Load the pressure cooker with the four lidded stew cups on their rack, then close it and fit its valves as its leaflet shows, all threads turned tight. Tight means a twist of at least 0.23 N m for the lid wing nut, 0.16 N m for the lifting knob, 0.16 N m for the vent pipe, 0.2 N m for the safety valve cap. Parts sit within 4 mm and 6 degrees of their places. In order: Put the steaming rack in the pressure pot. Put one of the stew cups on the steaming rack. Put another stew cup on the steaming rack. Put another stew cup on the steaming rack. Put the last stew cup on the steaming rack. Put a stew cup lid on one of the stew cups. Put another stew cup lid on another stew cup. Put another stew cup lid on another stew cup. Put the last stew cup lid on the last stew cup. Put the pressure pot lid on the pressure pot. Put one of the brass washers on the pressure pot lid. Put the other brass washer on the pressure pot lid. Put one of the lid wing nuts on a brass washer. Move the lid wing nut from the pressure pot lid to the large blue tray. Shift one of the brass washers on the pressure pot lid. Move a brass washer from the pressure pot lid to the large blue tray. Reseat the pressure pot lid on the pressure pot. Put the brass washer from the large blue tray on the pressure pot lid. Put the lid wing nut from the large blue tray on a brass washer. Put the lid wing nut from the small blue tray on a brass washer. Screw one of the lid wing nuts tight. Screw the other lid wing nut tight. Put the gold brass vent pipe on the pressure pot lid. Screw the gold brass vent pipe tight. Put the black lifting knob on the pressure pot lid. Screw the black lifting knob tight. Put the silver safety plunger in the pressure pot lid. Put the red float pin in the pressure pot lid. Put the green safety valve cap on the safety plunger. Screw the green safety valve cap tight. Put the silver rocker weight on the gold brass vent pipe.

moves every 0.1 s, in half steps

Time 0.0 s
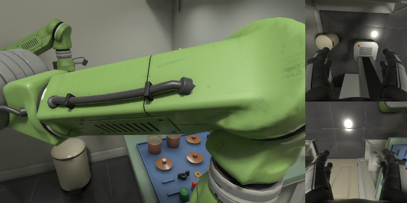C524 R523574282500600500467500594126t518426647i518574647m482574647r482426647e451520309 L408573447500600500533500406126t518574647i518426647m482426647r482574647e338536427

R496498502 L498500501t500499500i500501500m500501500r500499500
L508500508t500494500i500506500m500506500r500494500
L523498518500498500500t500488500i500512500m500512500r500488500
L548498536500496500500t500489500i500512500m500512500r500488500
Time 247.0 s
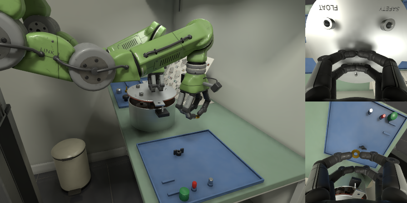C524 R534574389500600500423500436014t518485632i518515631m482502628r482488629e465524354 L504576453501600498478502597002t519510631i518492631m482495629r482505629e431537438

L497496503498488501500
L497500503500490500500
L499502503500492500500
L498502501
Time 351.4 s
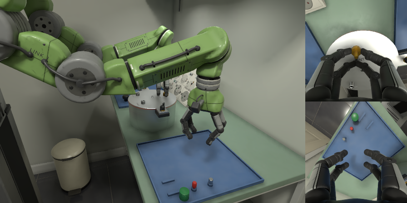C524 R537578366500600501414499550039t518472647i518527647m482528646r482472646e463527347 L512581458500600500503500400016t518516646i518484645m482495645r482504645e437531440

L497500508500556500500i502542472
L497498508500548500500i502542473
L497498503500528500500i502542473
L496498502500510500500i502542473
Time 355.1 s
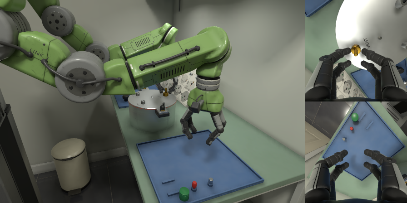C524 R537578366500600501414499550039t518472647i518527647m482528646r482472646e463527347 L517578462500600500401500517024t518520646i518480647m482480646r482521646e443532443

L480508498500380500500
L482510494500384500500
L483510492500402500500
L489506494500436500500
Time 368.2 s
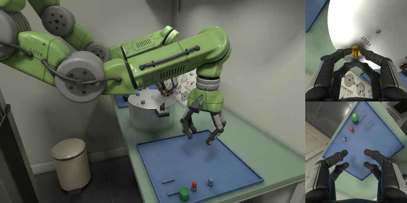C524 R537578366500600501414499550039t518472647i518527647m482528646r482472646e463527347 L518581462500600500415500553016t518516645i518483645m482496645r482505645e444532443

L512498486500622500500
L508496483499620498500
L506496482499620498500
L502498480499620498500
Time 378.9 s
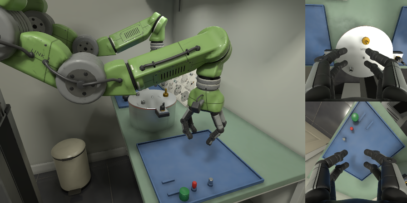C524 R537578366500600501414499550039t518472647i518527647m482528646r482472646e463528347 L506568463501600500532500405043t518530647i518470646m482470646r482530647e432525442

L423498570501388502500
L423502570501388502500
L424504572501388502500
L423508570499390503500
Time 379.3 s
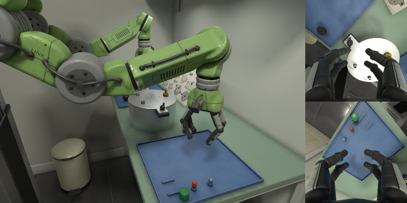C524 R537578366500600501414499550039t518472647i518527647m482528646r482472646e463528347 L489567479501600500593499464043t518530647i518470646m482470646r482530647e424529445

L425516569499390503500
L426536566501392502500
L426560566501396502500
L424582567500396500500
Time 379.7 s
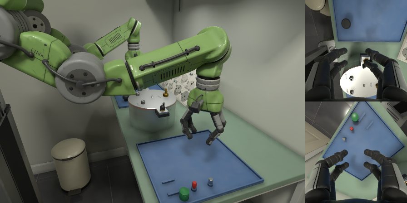C524 R537578366500600501414499550039t518472647i518527647m482528646r482472646e463528347 L475574493500600500592500539043t518530647i518470646m482470646r482530647e417535447

L426590566500396500500
L435590561503402501500
L443582550503414501500
L462562534502444499500
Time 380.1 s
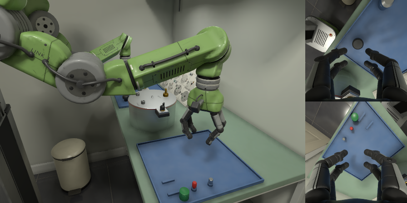C524 R537578366500600501414499550039t518472647i518527647m482528646r482472646e463528347 L463590505500600500553500585043t518530647i518470646m482470646r482530647e412542448

L478540516502472499500
L492520506
L497510499
hold
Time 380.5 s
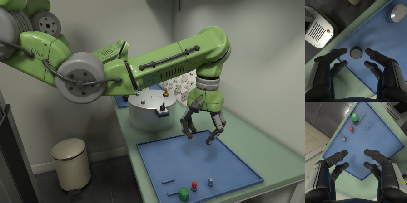C524 R537578366500600501414499550039t518472647i518527647m482528646r482472646e463528347 L459598509500600500535500594043t518530647i518470646m482470646r482530647e411543448

L499500498500500500500
hold
hold
L497506499t500495500i500504500m500505500r500495500
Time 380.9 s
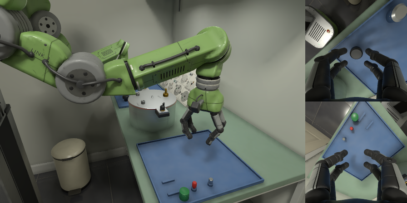C524 R537578366500600501414499550039t518472647i518527647m482528646r482472646e463528347 L459598509500600500535500594043t518530647i518470646m482470646r482530647e411543448

L499514498
L499524498t500495500i500504500r500495500
L499528498t500495500i500504500m500505500r500495500
L499526498t500495500i500504500r500495500
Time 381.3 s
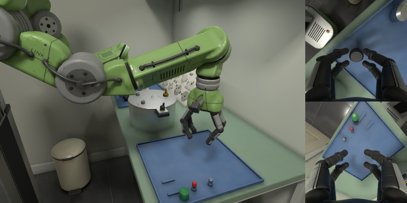C524 R537578366500600501414499550039t518472647i518527647m482528646r482472646e463528347 L459603509500600500535500594033t518524647i518475646m482475646r482524647e411543448

L499518498t500495500i500504500m500504500r500495500
L499510498t500495500i500504500m500504500r500495500
Lt500495500i500504500m500504500r500495500
Lt500498500i500504500m500504500r500495500
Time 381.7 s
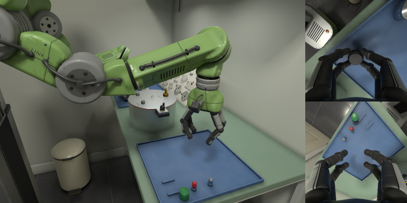C524 R537578366500600501414499550039t518472647i518527647m482528646r482472646e463528347 L459606509500600500535500594022t518518647i518479646m482479647r482519647e411543448

Li500500501m500501500r500499500
L497500499t500488495i500516494m500517494r500483493
Lt500476488i500532483m500533483r500467482
Lt500475487i500534481m500535481r500466480
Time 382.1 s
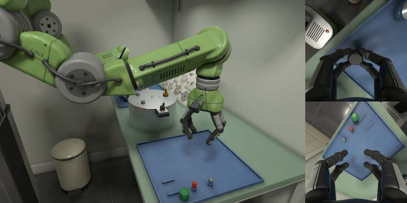C524 R537578366500600501414499550039t518472647i518527647m482528646r482472646e463528347 L459606509500600500535500594018t519516646i518482646m482481646r482516646e411543448

Lt500479489i500530485m500530484r500470484
Lt499480490i500529486m500530485r500471485
hold
L499496498
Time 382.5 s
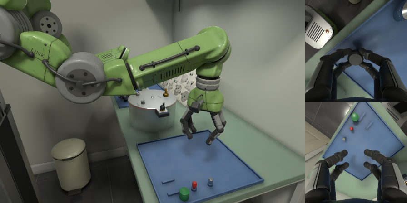C524 R537578366500600501414499550039t518472647i518527647m482528646r482472646e463528347 L459606509500600500535500594015t519514645i518482645m482483645r482515645e411543448

L499492498
L499486498
L499476498
L499470498
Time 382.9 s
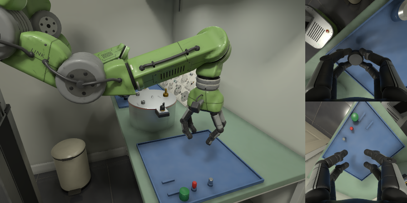C524 R537578366500600501414499550039t518472647i518527647m482528646r482472646e463528347 L459603508500600500535500594015t519514645i518482645m482483645r482515645e411543448

L497470499
L497478499
L497488499
hold
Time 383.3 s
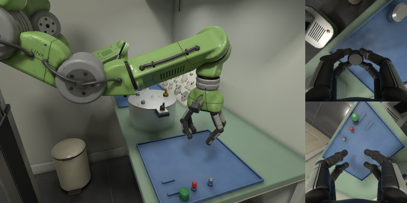C524 R537578366500600501414499550039t518472647i518527647m482528646r482472646e463528347 L459599509500600500535500594015t519514645i518482645m482483645r482515645e411543448

hold
L499498498
L501496497501496502500
L506486489501484502500
L515472478500468500500
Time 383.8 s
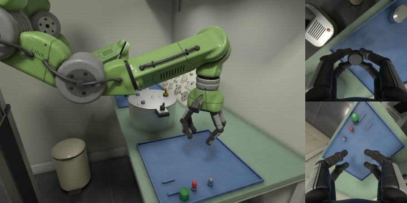C524 R537578366500600501414499550039t518472647i518527647m482528646r482472646e463528347 L460597507499600500528500596015t519514645i518482645m482483645r482515645e411543448

L527450460500446500500
L538432447500424500500t499478489i501533482m501534482r501467482
L545422437500408500500t499475486i501537478m501537478r501464478
L549418431500400500500t499472484i501540475m501540474r501461474
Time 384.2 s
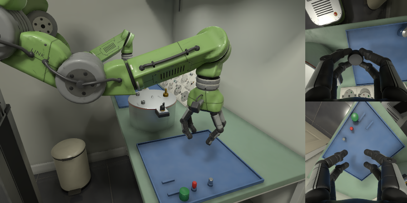C524 R537578366500600501414499550039t518472647i518527647m482528646r482472646e463528347 L466586498500600501483499598015t519514645i518483645m482483645r482515645e413542446

L553418430500398500500m501540475r501461475
L551422430498398501500m501540475r501461475
L551430430497400499500m501540475r501461475
L550440429497400499500
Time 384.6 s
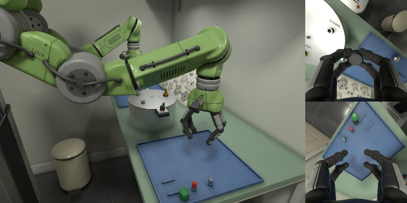C524 R537578366500600501414499550039t518472647i518527647m482528646r482472646e463528347 L478569482500600501417499556015t519514645i518483645m482483645r482515645e417535444

L548464429500398500500
L549488431500396500500
L550508433499396498500
L550516433499396498500e524510490
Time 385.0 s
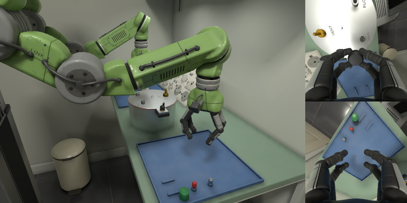C524 R537578366500600501414499550039t518472647i518527647m482528646r482472646e463528347 L487566469499600501400499495015t519514645i518483645m482483645r482515645e421532441

L548522434499396498500e522504486
L546524435499400498500e520498485
L533522449499424498500i501540475m501540475r501461475
L520516465499452498500i501540475m501540475r501461475
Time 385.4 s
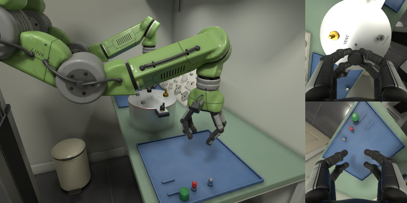C524 R537578366500600501414499550039t518472647i518527647m482528646r482472646e463528347 L496571457498600500424499434015t519514645i518483645m482483645r482515645e426532438

L510510483499476498500i501540475m501540475r501461475
L503506492499490498500i501540475m501540475r501461475
Li501540475m501540475r501461475
L498498501i501540475m501540475r501461475
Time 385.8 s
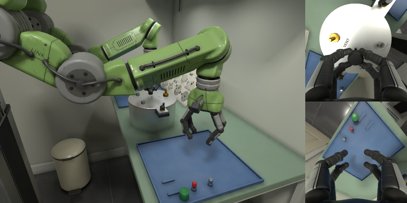C524 R537578366500600501414499550039t518472647i518527647m482528646r482472646e463528347 L498573454499600500432499426015t519514645i518483645m482483645r482515645e426533437

Li501540475m501540475r501461475
Li501540475m501540475r501461475
Li502540475m502540475r502461475
Li502540475m502540475r502461475
Li502540475m502540475r502461475
Li502540475m502540475r502461475
Li502540475m502540475r502461475
L499500498i502540475m502540475r502461475
L501500497i502540475m502540475r502461475
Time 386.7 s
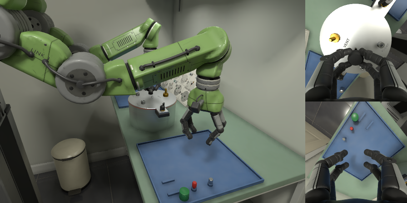C524 R537578366500600501414499550039t518472647i518527647m482528646r482472646e463528347 L498573454499600500432499427015t519514645i518483645m482483645r482515645e426533437

L504500494t498473484i502540475m502540475r502461475
L504502494i502540475m502540475r502461475
L504502494i502540475m502540475r502461475
L502502495t498473485i502540475m502540475r502461475
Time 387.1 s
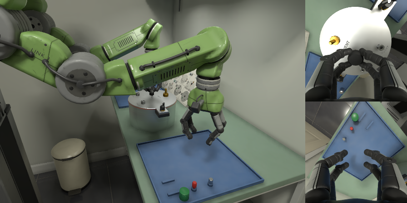C524 R537578366500600501414499550039t518472647i518527647m482528646r482472646e463528347 L499574453499600500432499427015t519514645i518483645m482483645r482515645e427533437

L501502497i502540475m502540475r502461475
L500504500i502540475m502540475r502461475
L498506501i502540475m502540475r502461475
L497508499i502540475m502540475r502461475
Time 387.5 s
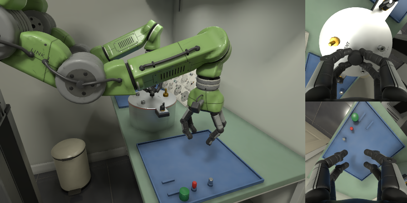C524 R537578366500600501414499550039t518472647i518527647m482528646r482472646e463528347 L500575453499600500432499427015t519514645i518483645m482483645r482515645e428534437

L497510499i502540475m502540475r502461475
L497510499i502540475m502540475r502461475
Li502540475m502540475r502461475
Li502539475m502540475r502461475
Li502539475m502540475r502461475
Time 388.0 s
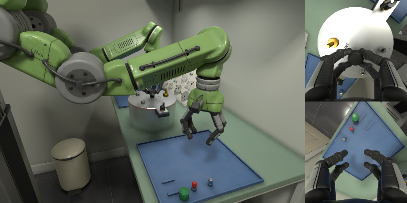C524 R537578366500600501414499550039t518472647i518527647m482528646r482472646e463528347 L500577452499600500432499427015t519514645i518483645m482483645r482515645e427535437

Li502539475m502540475r502461475
Lt498474486i502538477m502538477r502463477
L497500503502514499500t498476488i502535480m502536480r502465480
L499498503501532497500t498477489i502533482m502534482r502467482
L499498503500556500500t498478490i502532483m503532483r503468483
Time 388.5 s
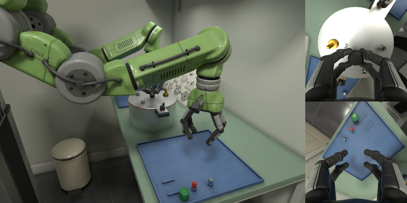C524 R537578366500600501414499550039t518472647i518527647m482528646r482472646e463528347 L500576452500600500425500434015t519514645i518483645m482483645r482515645e427535437

L499498503500576500500t498479490i503531484m503531484r503469484
L499498503500596500500i503530484m503530484r503470484
L499498503500610500500t498479490i503529485m503530485r503470484
L499498503500618500500i503529485m503529485r503470484
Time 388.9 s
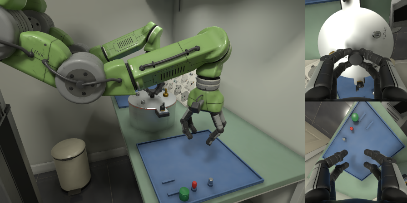C524 R537578366500600501414499550039t518472647i518527647m482528646r482472646e463528347 L500576453500600500400500491015t519515646i518483645m482483645r482515646e427533437

L498498501500620500500t498480490i503529485m503529485r503471485
L498498501499620498500i503529485m503529485r503471485
L498498501499620498500i503529485m503529485r503471485
L498498501500618500500i503528486m503529486r503471486
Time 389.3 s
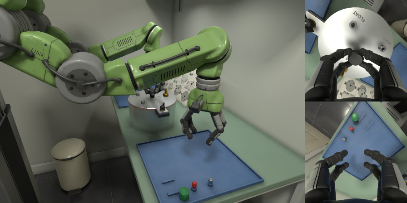C524 R537578366500600501414499550039t518472647i518527647m482528646r482472646e463528347 L500576453500600500427500568015t519515646i518483645m482483645r482515646e426531437

L498498501502618499500t499480491i503528486m503529486r503471486
L498498501500618500500i503528486m503529486r503472486
L498498501500618500500i503528486m503529486r503471486
L498498501500618500500i503528486m503529486r503471486
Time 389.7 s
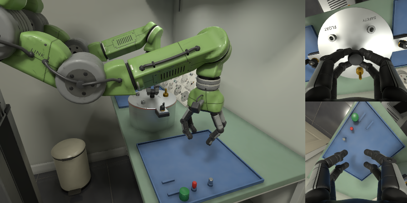C524 R537578366500600501414499550039t518472647i518527647m482528646r482472646e463528347 L500576453500600500502500600015t519515646i518483645m482483645r482515646e426528437

L497498499500620500500i503529485m503529485r503471485
L497498499500620500500i503529485m503529485r503471485
L496498500500618500500i503528485m503529485r503471485
L496498500500618500500i503528486m503529486r503471486
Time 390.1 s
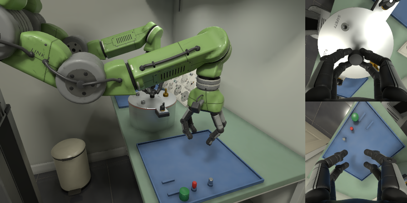C524 R537578366500600501414499550039t518472647i518527647m482528646r482472646e463528347 L500577453500600500576500566015t519515646i518483645m482483645r482515646e425525436

L496500500500618500500i503528485m503529485r503471485
L496498502500618500500i503528485m503529485r503471485
L496498502500618500500i503528486m503529486r503471486
L496498502500618500500i503528486m503529486r503471486
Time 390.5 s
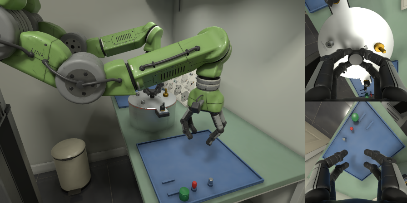C524 R537578366500600501414499550039t518472647i518527647m482528646r482472646e463528347 L500577453500600500600500498015t519515646i518483645m482483645r482515646e424522436

L496498502500618500500i503528485m503529485r503471485
L496498502501618502500i503528486m503528486r503471485
L496498502500620500500i503528486m503528486r503471485
L496498502500620500500i503528486m503528486r503471485
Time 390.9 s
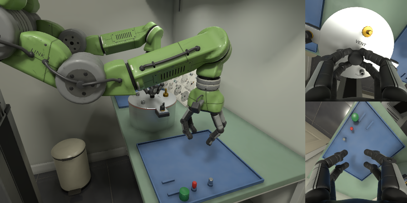C524 R537578366500600501414499550039t518472647i518527647m482528646r482472646e463528347 L500577452500600500565500424015t519515646i518483645m482483645r482515646e424519436

L497500503500618500500i503528486m503529486r503471485
L497500503502618499500i503528486m503528486r503471485
L497498503500614500500i503528486m503528486r503471485
L497498503500576500500i503528486m503528486r503471485
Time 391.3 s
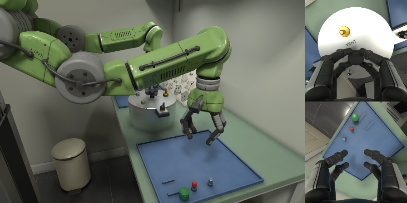C524 R537578366500600501414499550039t518472647i518527647m482528646r482472646e463528347 L500577452500600500478500402015t519515646i518483645m482483645r482515646e424516436

L497498503500532500500i503528486m503528486r503471485
L497498503502506499500i503528486m503528486r503471485
Li503528486m503528486r503471485
L496498502500500500500i503528486m503528486r503471485
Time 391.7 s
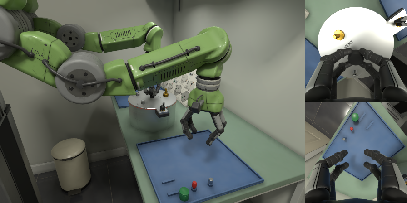C524 R537578366500600501414499550039t518472647i518527647m482528646r482472646e463528347 L500577452500600500464500407015t519515646i518483645m482483645r482515646e424515436

Li503528486m503528486r503471485
Li503528486m503528486r503471485
Li503528486m503528486r503471485
Lt498482492i503526488m503526488r503474487
Lt499492497i502512496m502512496r502487496
L497500503502496499500t500501500i500500501m500500501r500500501
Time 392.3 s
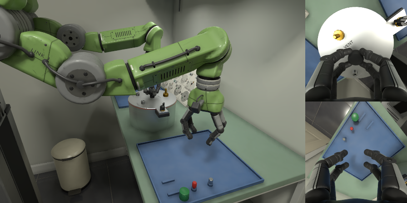C524 R537578366500600501414499550039t518472647i518527647m482528646r482472646e463528347 L500577452500600500464500407016t519515646i518483645m482483646r482516646e424515436

Lt500501500i500499500m500499500r500501500
L497500503502494499500t500501499i500499499m500499499r500501499
L498500501500490500500t500501499i500498499m500498499r500501499
L498500501500486500500t500503500i500496500m500496500r500503500
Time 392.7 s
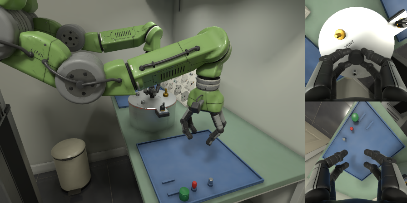C524 R537578366500600501414499550039t518472647i518527647m482528646r482472646e463528347 L500577453500600500467501405021t519518646i518481645m482481645r482518646e424515436

L498500501500474500500t499510500i500489500m500489500r500510500
L498500501500456500500t499511501i500489501m500491501r500512500
L498498501500426500500i500494501m500495501r500509500
L497498499500398500500t500502500i500500501r500503500
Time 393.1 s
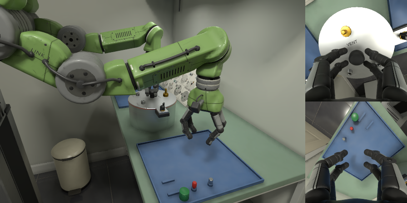C524 R537578366500600501414499550039t518472647i518527647m482528646r482472646e463528347 L500577453500600500498500400042t519529647i518471646m482472646r482529646e424517436

L497498499502382499500t500499500r500499500
L497498499502376499500i500501500
L498498501500376500500
L498498501499376498500
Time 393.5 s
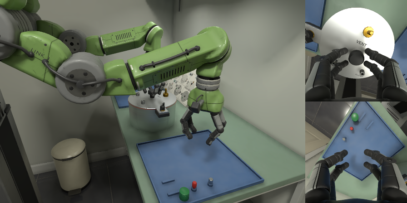C524 R537578366500600501414499550039t518472647i518527647m482528646r482472646e463528347 L500576453500600501574501433040t519528647i518472647m482472647r482528646e425520436

L498498501502378499500
L497498499500378500500
L497498499500376500500
L498498501500374500500
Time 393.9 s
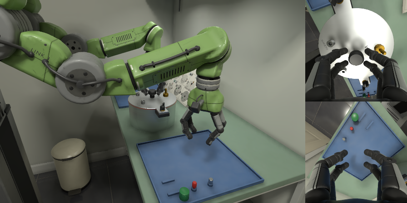C524 R537578366500600501414499550039t518472647i518527647m482528646r482472646e463528347 L500576453500600500600500503040t519528647i518472647m482472647r482528646e425524437

L498500501500376500500
L497500499502376499500
L497498499502378499500
L497498499500378500500
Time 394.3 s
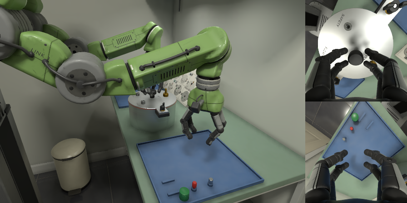C524 R537578366500600501414499550039t518472647i518527647m482528646r482472646e463528347 L500576453500600501561499579040t519528647i518472647m482472647r482528646e425528437

L498498501499376498500
L498500501499376498500
L498500501500376500500
L497500499500376500500
